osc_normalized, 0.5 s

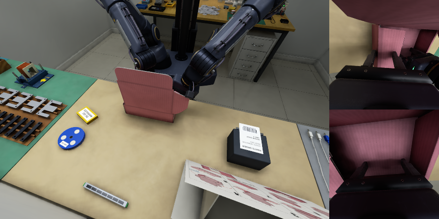R 403 -136 15, 0 0 -100, -9 -100 0, 98. L 444 -7 75, -3 -39 -92, -9 -92 39, 48. Base. Camera 906 7 554, -64 -8 -76, -14 99 2

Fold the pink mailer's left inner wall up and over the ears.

[0.000, -0.003, -0.001, 0.000, 0.000, 0.000, -0.79, -0.002, -0.013, -0.021, 0.276, -0.012, 0.001, 0.12, 0.000, 0.000, 0.000]
